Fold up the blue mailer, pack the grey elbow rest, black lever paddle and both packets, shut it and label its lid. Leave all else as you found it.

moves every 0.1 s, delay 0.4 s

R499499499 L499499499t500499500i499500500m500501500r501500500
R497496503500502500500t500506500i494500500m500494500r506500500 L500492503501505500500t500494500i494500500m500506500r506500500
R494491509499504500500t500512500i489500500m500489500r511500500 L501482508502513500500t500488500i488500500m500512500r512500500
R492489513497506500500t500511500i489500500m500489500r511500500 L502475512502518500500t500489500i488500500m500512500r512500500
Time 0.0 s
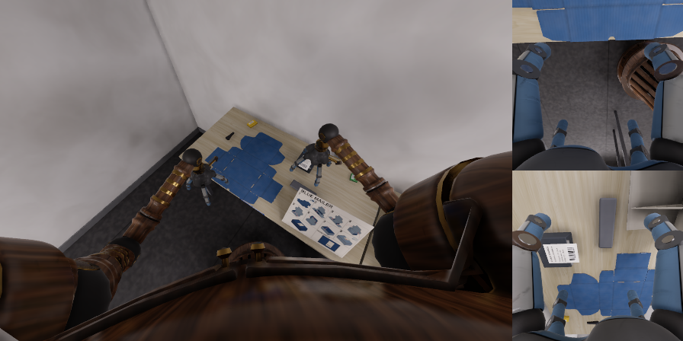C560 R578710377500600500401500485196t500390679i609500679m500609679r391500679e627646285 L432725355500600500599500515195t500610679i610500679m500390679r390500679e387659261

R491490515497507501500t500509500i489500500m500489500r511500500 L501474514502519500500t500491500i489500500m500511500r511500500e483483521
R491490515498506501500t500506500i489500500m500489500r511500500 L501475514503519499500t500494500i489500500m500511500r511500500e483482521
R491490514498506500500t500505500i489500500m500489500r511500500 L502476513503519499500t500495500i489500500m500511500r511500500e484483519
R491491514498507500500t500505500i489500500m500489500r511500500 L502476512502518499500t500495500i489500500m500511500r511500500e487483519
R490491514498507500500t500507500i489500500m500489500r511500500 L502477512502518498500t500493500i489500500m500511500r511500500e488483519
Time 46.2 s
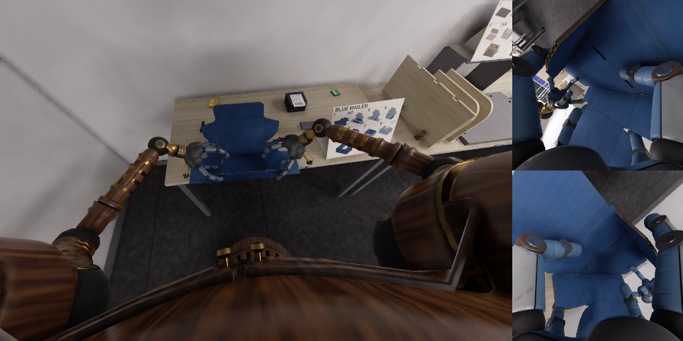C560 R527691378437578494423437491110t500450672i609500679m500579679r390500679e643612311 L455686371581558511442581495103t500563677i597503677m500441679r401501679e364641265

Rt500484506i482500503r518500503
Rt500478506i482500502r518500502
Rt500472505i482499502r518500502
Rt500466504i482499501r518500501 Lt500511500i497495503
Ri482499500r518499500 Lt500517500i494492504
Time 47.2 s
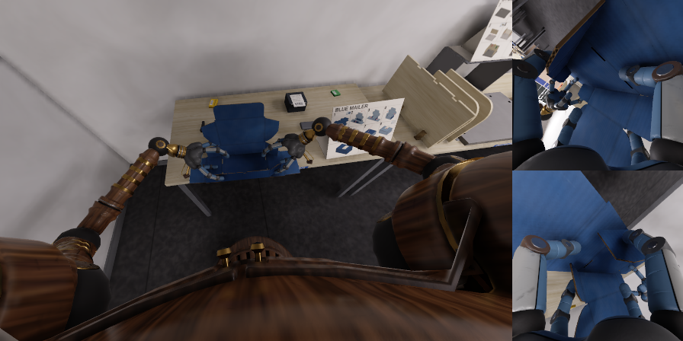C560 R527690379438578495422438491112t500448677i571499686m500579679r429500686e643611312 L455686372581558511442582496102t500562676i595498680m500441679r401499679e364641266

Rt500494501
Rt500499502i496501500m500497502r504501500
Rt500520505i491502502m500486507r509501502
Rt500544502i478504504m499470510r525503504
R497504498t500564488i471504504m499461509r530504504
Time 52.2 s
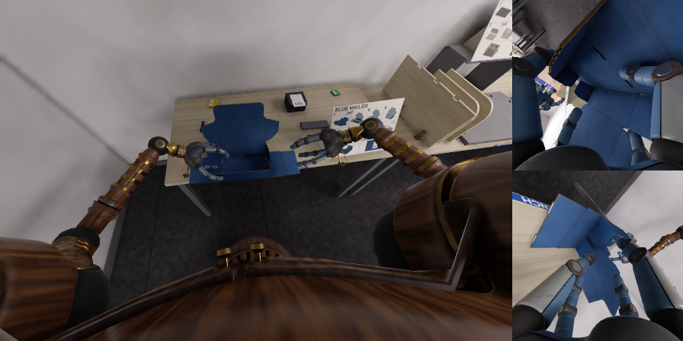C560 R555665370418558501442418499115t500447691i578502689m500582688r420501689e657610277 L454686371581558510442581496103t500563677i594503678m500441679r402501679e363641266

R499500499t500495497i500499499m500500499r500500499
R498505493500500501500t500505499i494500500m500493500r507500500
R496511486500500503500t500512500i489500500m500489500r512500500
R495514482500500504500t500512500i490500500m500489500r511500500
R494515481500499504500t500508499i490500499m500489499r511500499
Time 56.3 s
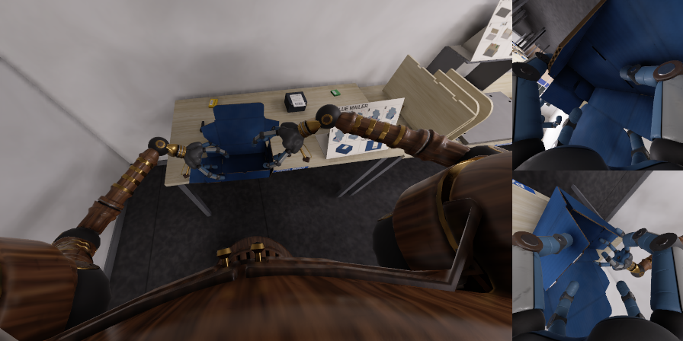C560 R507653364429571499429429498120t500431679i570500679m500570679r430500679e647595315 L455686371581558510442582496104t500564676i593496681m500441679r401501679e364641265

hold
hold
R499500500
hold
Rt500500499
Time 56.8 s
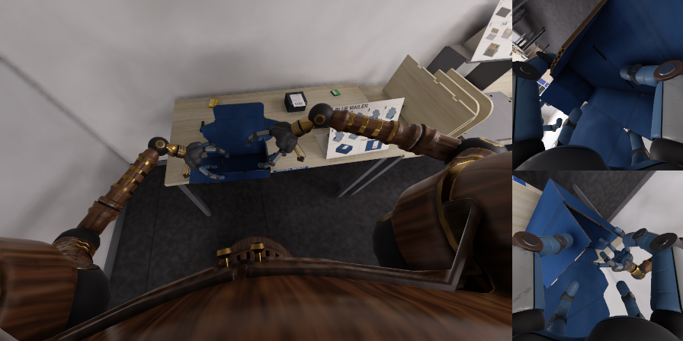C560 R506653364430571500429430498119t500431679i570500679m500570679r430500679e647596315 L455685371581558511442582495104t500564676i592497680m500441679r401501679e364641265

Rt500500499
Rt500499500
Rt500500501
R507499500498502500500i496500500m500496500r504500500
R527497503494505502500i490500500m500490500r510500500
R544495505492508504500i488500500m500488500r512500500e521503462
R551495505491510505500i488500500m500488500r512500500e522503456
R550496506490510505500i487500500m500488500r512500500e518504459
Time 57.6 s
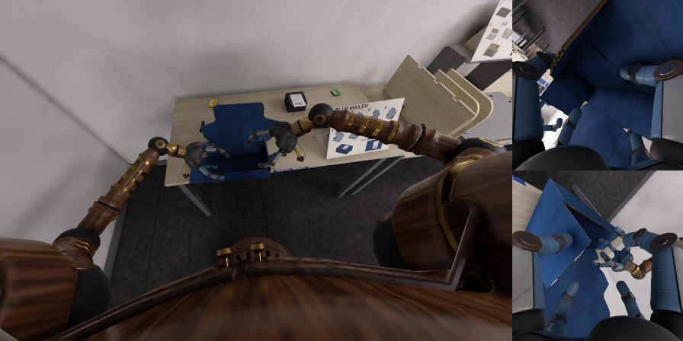C560 R506654365430571500429430499120t500430679i570500679m500570679r430500679e648596314 L455685371581558511442582495104t500564676i592497680m500441679r401501679e364641265

R548500506489510505500i487500500m500488500r512500500e513508462
R545504507489511505500i487500500m500488500r512500500e509510465
R540509506489512505500i487500500m500488500r512500500e506511468
R535512505489513505500i487500500m500487500r512500500e504511472
R532514505489513505500i492500500m500488500r512500500e502512475
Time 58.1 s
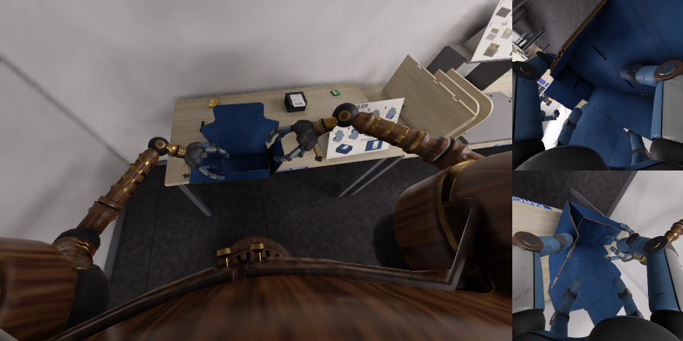C560 R528651367425566501435426519106t500430679i555500679m500555679r445500679e657597296 L455685371581558511442582495104t500565676i592497680m500441679r401501679e364641265

R530517505489513505500i493500500m500494500r505500500e500513477
R527521505489513506500m500495500r505500500e498514480
R522528505490512506500t500508499i490500496m500492497r508500497e494519485
R514537506489510507500t500501500i498500500m500498500r502500500e489526493
R503543507490505507500t500505500i501500500r501500500e484529505
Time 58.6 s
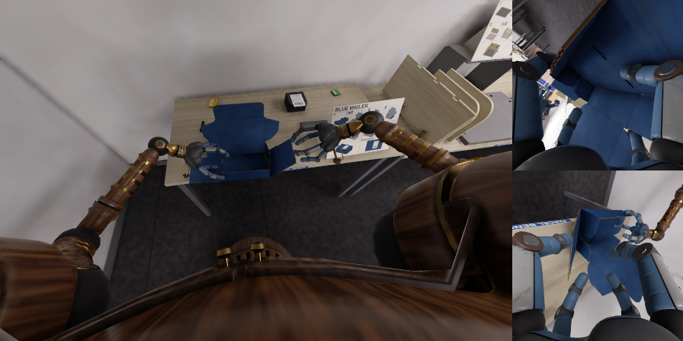C560 R550656371419559506451427548087t500431679i537500680m500537679r462500679e660603278 L455685371581558511442582495104t500565676i592497680m500441679r402501679e364641265

R489545507492498505500t500508500i503500501e480528523
R478540508494492503500t500512500m500501500e479523537
R472529507497486501500t500512500e479514547
R475518505500486499500t500512500
R486508502500492499500t500512500
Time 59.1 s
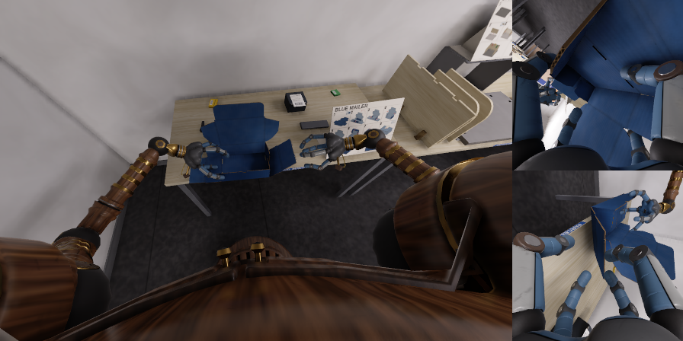C560 R560674375414549511472435570078t500434679i531500679m500531679r468500678e655616272 L455686372581558511442582495104t500565676i592497680m500441679r402501679e364641266

R496501500500498499500t500512500
Rt500512500
Rt500505499i495500499m500496499r504500499
Rt500512494i480500491m500480491r520500491
Rt500504500i501500500m500501500r499500500
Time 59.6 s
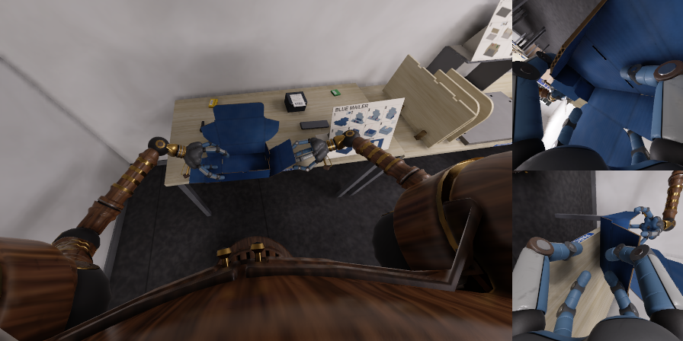C560 R549688377412546491461438568059t500453679i532500679m500532679r468500679e646623290 L455685371581558511442582495104t500564676i593497680m500441679r402501679e364641265

Rt500505499i496500498m500496498r504500498
R500499500t500494503i511500505m500511505r489500505
Rt500500502i507500503r493500503
hold
hold
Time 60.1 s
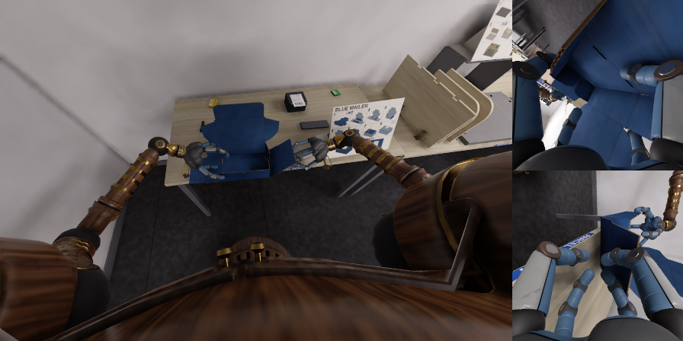C560 R549688377412547491460438568036t500468677i524500675m500524675r476500675e646623290 L455685371581558511442582495104t500565676i592497680m500441679r402501679e364641265

Rt500501500 Lt500507502i503504498r507499500
Rm500501500 Lt500512503i505506496r508498500
Lt500515504i506509496
Lt500519503i504507496
Lt500524502i500504499
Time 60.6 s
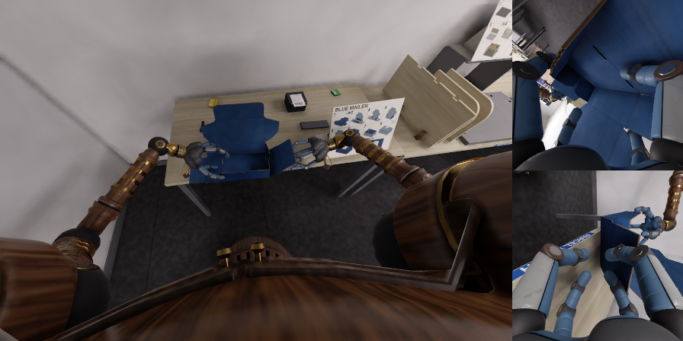C560 R549688377412547492460438568044t500468679i532500679m500531679r468500679e646623290 L455685371581558511442582495104t500564676i593497680m500441679r402501679e364641265

Lt500530500i494498503r507499501
Li494492504
hold
hold
hold
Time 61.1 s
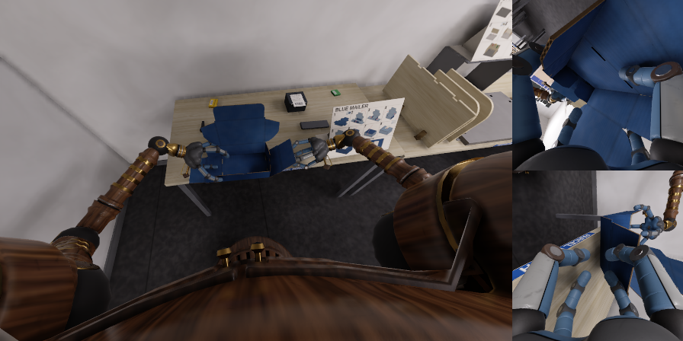C560 R549688377412547492460438568045t500468679i532500679m500532679r468500679e646623290 L455686371580559510441581496102t500562677i601506675m500441679r404500678e363640266

hold
R482493498500500498500
R466487496501500496500e501492511
R460485495501500495500e502488515
R463485495500500495500e501486518
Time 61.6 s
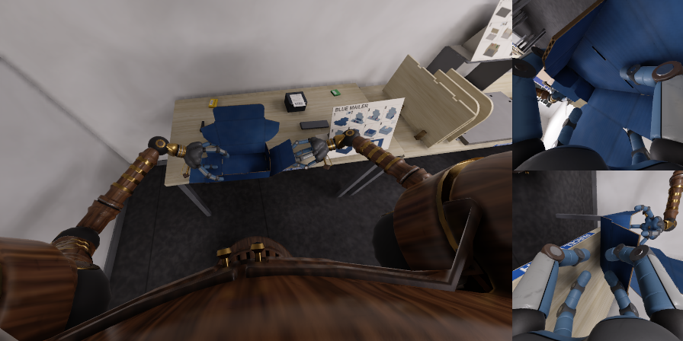C560 R549688377412547492460438568045t500468679i532500679m500532679r468500679e646623290 L455685371580559510442581496104t500564677i599500678m500441679r404501678e363640266

R467484496501500494500e501481521
R470485497501500492500
R470490496501500488500
R470497496502500485500
R473504497502500484500e489459548
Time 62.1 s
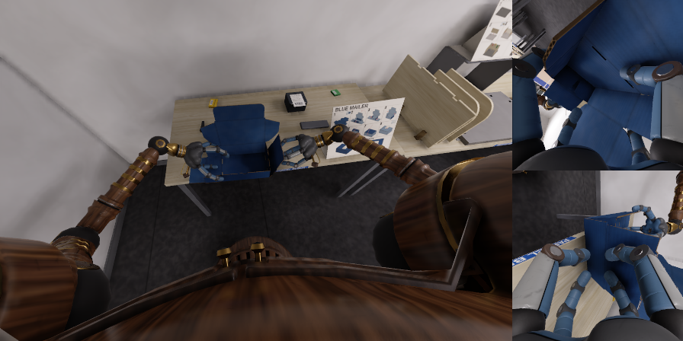C560 R532681376416554492455441567045t500468679i532500679m500532679r468500679e647618296 L455685371581558510442581496104t500564677i599500678m500441679r404501678e363640266

R477509497501500483500i502501501
R484510497501500482500i503503501m502503501
R490509498502500481500i503502501 Lt500508501i494501501
R494511498502500481500m499503502 Lt500514501i490501502
R494515498501500481500m498503503e467470540 Lt500519501i487502502r507498501
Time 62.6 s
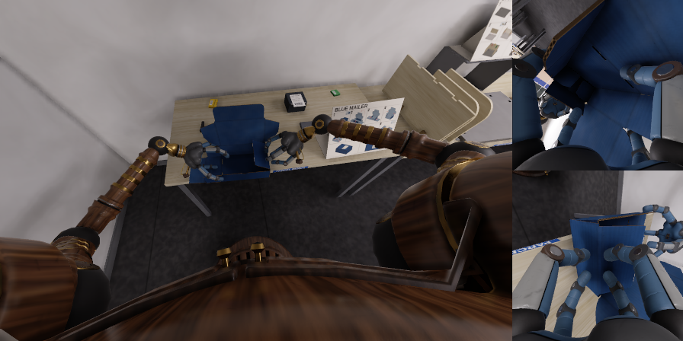C560 R518680375432573493442452566042t500468679i530498678m499530678r468500679e645600316 L454686371580559510441581496104t500564677i599499678m500441679r404501678e363640266

R495519497501500480500i500497502m497504504 Lt500526501i485503502
R496523498501500479500m495503504 Lt500530500i484504502r507498500
R496522499501500479500i500495502m494502503 Lt500531499i486504502r506498500
R496512500502500480500i498497501m496500501
R497511499502500480500i498497500m496499500e451487530
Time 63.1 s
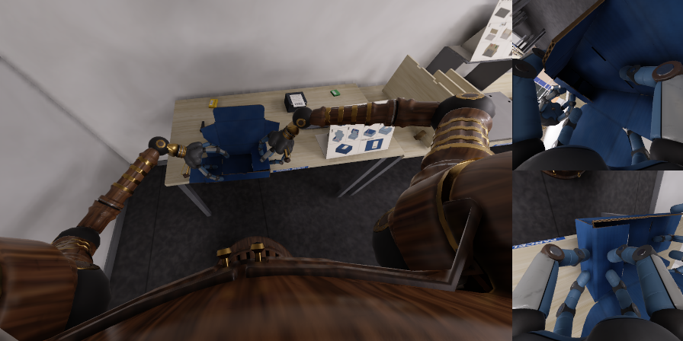C560 R515681375458591497430470564044t500468679i533504678m505532677r467499679e633579338 L455686372581558510442581497103t500563677i596499679m500441679r405501678e364641267

R498511499502500481500t500500499m497498499e452491526
R499507499501500488500i498498499m498497499e467496516
Ri498499499m499497499
Rt500501500m500497499
Ri498500498m500497498r501501500
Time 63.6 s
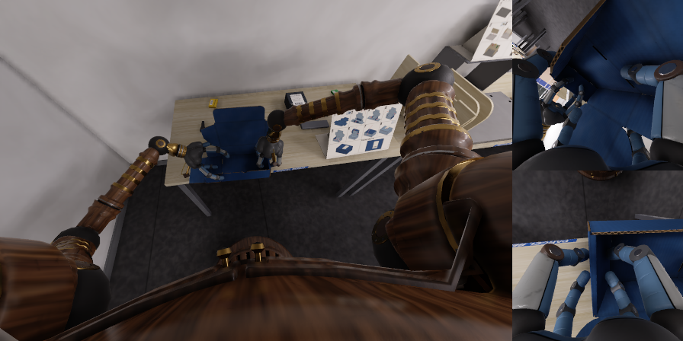C560 R514690374493600499423495564048t500467679i534500680m498535681r467500679e611570354 L455685371581558510442581496105t500566676i592502679m500441679r407501678e364640266

Rm501497498
Rm501496498 Lt500506502i506500500
Ri498500499 Lt500510503r506498500
Lt500512504i506500500r507498500
Rm500497499 Lt500517503i506500500
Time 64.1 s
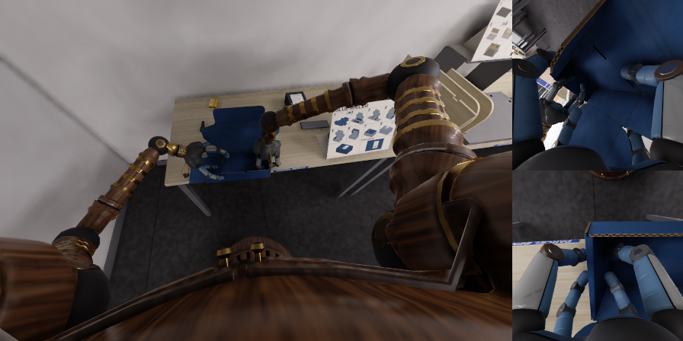C560 R514691374500600500423500564047t500468679i533499679m498534680r468500679e603569358 L455685371581558510442581496105t500566676i592502679m500441679r407501678e364640266

Rt500501500 Lt500523502i506500500r507500500
Rm500497499 Lt500529500i503500500r507499500
Ri498500500
hold
Ri498500499r500500499
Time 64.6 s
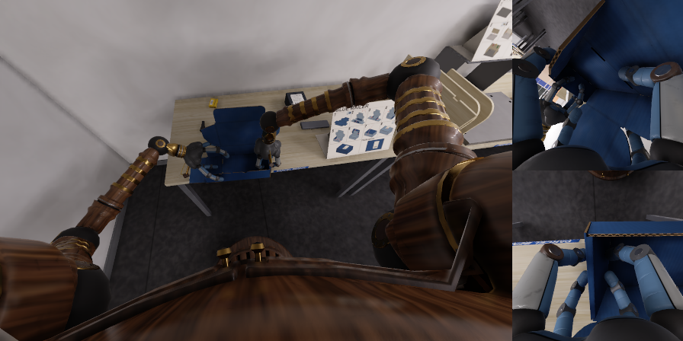C560 R514691374500600500423500564046t500468679i532499679m500533679r468500679e604569358 L455686371580559510441581496102t500562677i601502679m500441679r408499677e364640265

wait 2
R502502500i500501500m500499500r504500500
R503503501i501500501
R503503501
R503503501m499500500r504500500
Rr504500500
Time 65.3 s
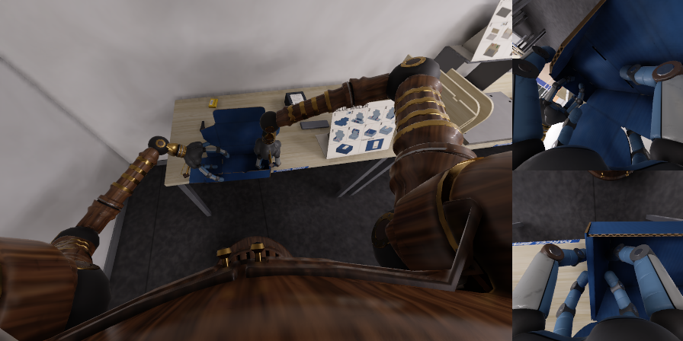C560 R514691374500600500423500564045t500468679i532500678m500532679r468500678e604569358 L455685371580559510442581496104t500564677i602501679m500441679r409500677e364640266

R502502500r504500500
Ri498499499r501500500
Rt500511495i483499492m498484493r515500492
Rt500521489i469499483m498470483r529500482
Rt500526484i459499474m498460474r538500473
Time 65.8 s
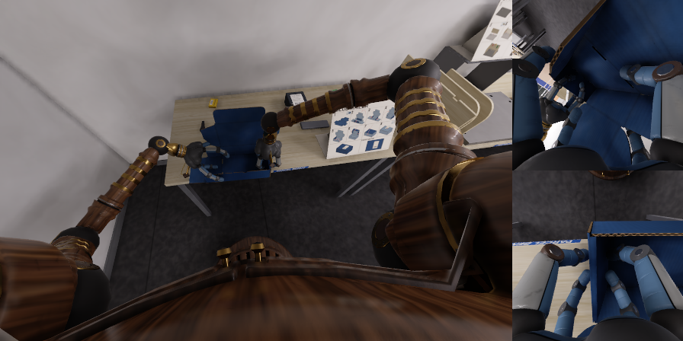C560 R515692374499600500423500564044t500468679i533501679m502532679r473500679e604569358 L455685371581558510442581496104t500564677i602501679m500441679r409500677e364640266

Rt500522487i465496478m496464477r535503475
Ri475493484m493475484r531505478
Rt500512493i485495491m496485491r523506484
Rm495485491
Rt500513492i485494491r524506483
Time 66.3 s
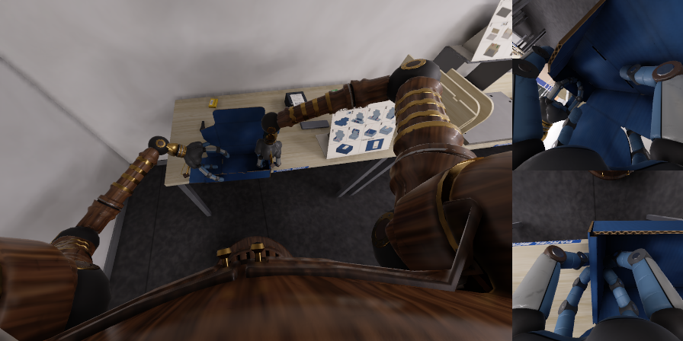C560 R516693374499600500423500564016t500480673i516504671m504516671r484496673e604570357 L455685371580559510442581496104t500564677i602501679m500441679r409500677e364640266

hold
Ri485493490m494485491
Rr524507482
Rt500513491i485492490m494486491
Ri485492491
Rt500514491i485491491
Rm493486492
Ri486490491r525508481
Rt500514490
Ri486489491m492487492
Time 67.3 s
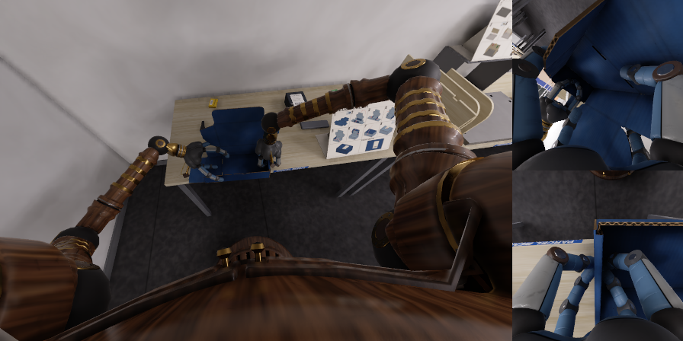C560 R516693374500600500423500564010t500483672i514502670m503513670r487496672e604570357 L455685371580559510441581496104t500564677i602502679m500441679r409500677e363640265

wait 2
Rt500490498i507500500m500507500r493500500
hold
Rt500490498i509499502m499507500r493502500
Rt500485502i511499505m498507500r493505500
Rt500480505i504499504m499507500r493506500
Rt500484505i499500501m500507499r493505499
Rt500492503m501507499r493502499
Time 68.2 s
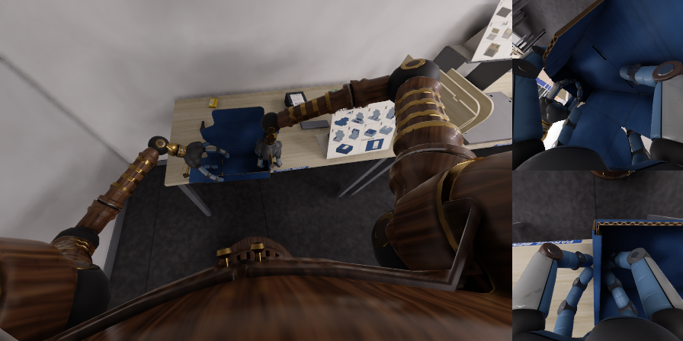C560 R516693374500600500423500564023t500475670i519502670m503518670r482495672e604570357 L455685371580559510441581496104t500564677i602501679m500441679r409500677e364640265

Rm500507499r493498499
Rt500498502i497500501m500511503r491497501
Rt500496503i493499500m499515506r486498505
Rt500495503i493499500m499515506r485500506
Rt500496502i493499500m499515505r485501505
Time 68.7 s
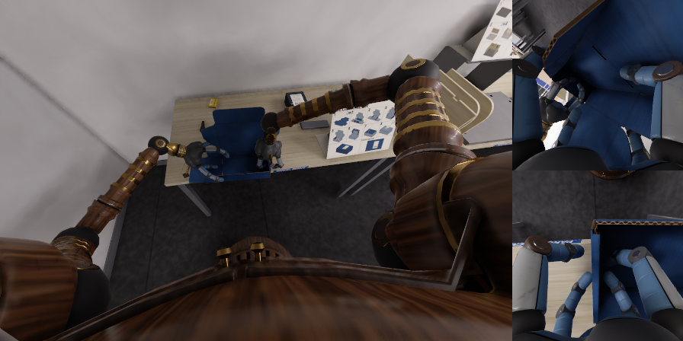C560 R515692374500600500423500564054t500455675i522501674m502528669r471501670e604570358 L455685371580559510441581496104t500564677i602501679m500441679r409499677e363640266

Rt500497501i496500501m499516504r488501504
Ri496500501m499516503
Ri495499500m499516502
R502500499i495499500m500514501
Ri497498501m500510500
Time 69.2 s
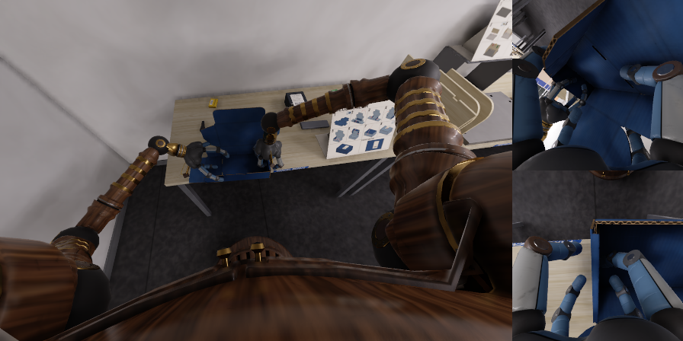C560 R515692374500600500423500564078t500450678i516500675m501547676r453499677e604570358 L455685371580559510441581496104t500564677i602501679m500441679r409499677e363640266

R501500500i501498502m500506500
Ri506497504
Ri509496504
R501500501500498500500i511496503 L500507498501499498500
R500500503500496500500i507498500 L500507495501496498500t500507501
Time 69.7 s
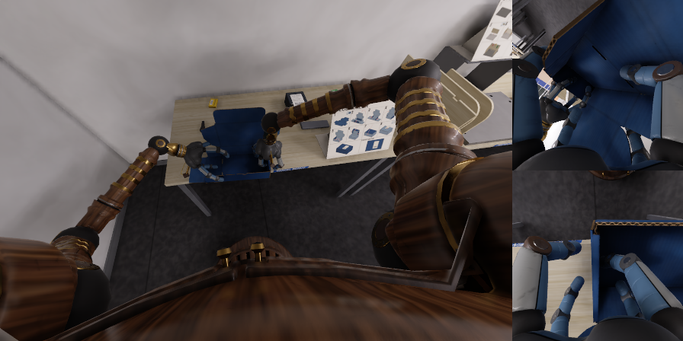C560 R516692374500600500423500564100t500448679i513501677m500568678r448500679e604570358 L455685371580559510441581496104t500564677i602501679m500441679r409499677e364640266

R500500503500496500500i506501500 L501507494500495498500t500512501r506499500
R500499501i496503498 L501507495t500518501r506499500
Ri494503498 Lt500524502r506500500
Ri493501498 Lt500527501
R500500499 Lt500530500r506499500
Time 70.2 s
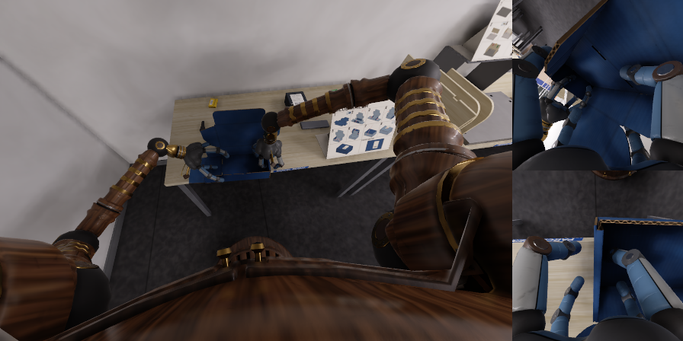C560 R516693375500600500420500561102t500448679i525497681m500569678r448500679e604570357 L455686370580559514442581495102t500562676i602501679m500441679r410497677e364642261

hold
R500496499t500502500i514500500m500497500r502500500
R500476499t500508500i521500499m500492500r508500500
R499455500t500511500i519500500m500488500r511500500e505470499
R496447499t500506500m500488500r510500500e502465499
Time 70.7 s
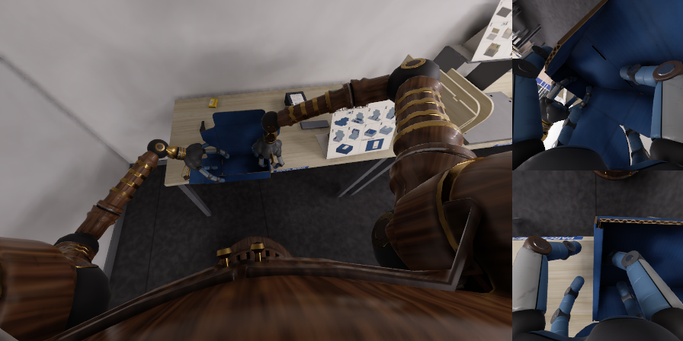C560 R516693375500600500420500560102t500448679i519500679m500569678r448500679e604569357 L455685370580558514442581495104t500565676i602501679m500441679r412498677e364642261

R490450498t500505500m500488500r505500500e495468501
R472469496m500489500r503500500
R456491495m500489500
R455515494m500489500
R464531496t500502499i498500499m500499499r502500499e462525514
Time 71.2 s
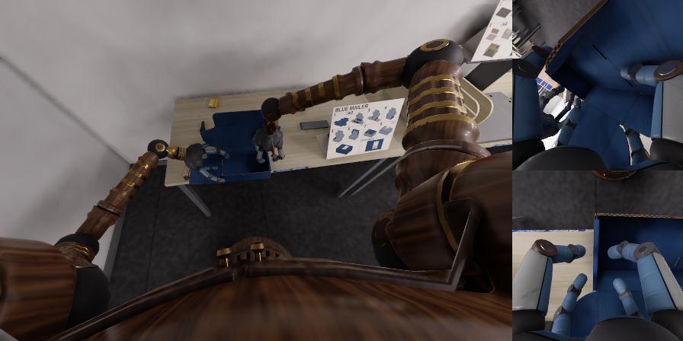C560 R514672375500600500420500560078t500458679i539500679m500556679r459500679e605555357 L455685370580558514442581495105t500565676i602501679m500441679r412498677e364642261

R481543498t500507498i491500497m500494498r510500497e473528508
R494549499t500500501i501500500m500497500r500500501e485534503
R501547499t500498501m500498501r498500501e493533500
R502539499m500498501e494528499
R501527499m500497500e496519499
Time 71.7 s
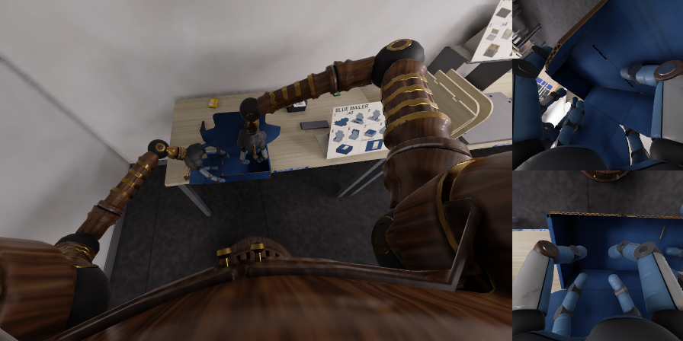C560 R495678373500600499420501560064t500461678i539500678m500545678r461500678e590561363 L456685370580558514442581495105t500565676i602501679m500441679r412498677e364642261

R500516499m500497500
R501510499
Ri500501500m500500501
R501510499500500500500t500504499i495501499m500495499r505501499
Rt500507498i489501497m500490497r510501497
